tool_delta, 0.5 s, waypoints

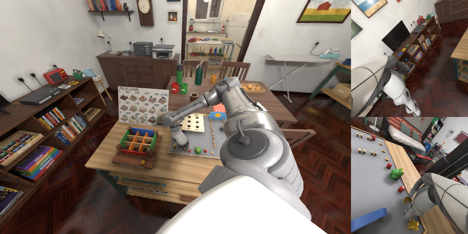R 48 682 441, 0 100 -1, 55 -1 -84, 7, tips 17 35 122, 18 68 124, 7 47 73, -11 41 66. L -511 226 -141, 0 100 0, 84 -1 -55, 104, tips 9 10 133, 25 -112 135, 6 -113 135, -11 -113 131. Base. Head -42 42. Camera 718, 0 67 74, 100 0 0

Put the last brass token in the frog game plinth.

R467493428501502497493t501504499i501496499m500500500r500500500 L500500500 B500500500
